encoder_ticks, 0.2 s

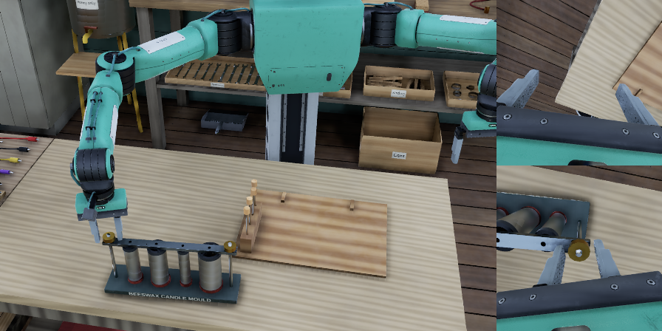R joints 94 51 -101 52 97 -85 -4, 710 -561 936, 0 1 -100, 8 -100 -1, 41. L joints 102 54 -92 91 97 -97 37, 623 356 1048, 0 0 -100, 0 -100 0, 110. Torso joints 601. Camera 1808 -307 1923, -81 6 -59, 8 100 -1
3113,2625,902,2638,3155,1080,2002,41,3203,2663,997,3083,3151,946,2472,110,601

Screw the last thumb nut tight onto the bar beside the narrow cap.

3117,2625,894,2639,3160,1084,1689,41,3204,2663,997,3083,3151,945,2471,110,600
